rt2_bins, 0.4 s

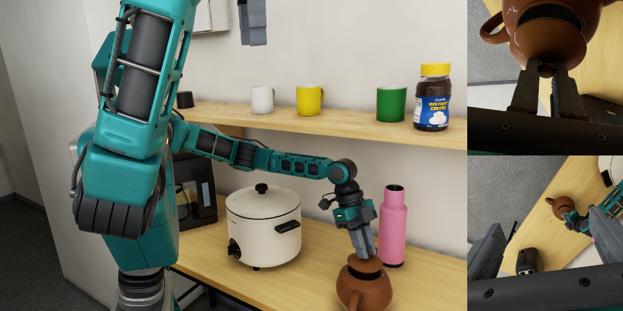R 284 8 1388, 0 0 -100, 0 100 0, 94. L 546 65 856, 16 -37 -92, 93 38 1, 18. Camera 167 -676 1394, 9 95 -31, 99 -12 -8

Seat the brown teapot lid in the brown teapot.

0 128 128 128 128 128 128 0 128 128 128 128 128 128 255
